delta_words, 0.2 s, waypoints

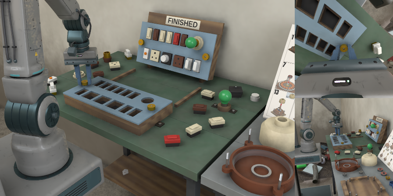R -248 502 1099, 0 100 0, -100 0 -1, 25. Camera 565, -2 47 88, 100 4 0

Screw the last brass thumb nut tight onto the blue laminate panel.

R right 0 ccw 24 open 11
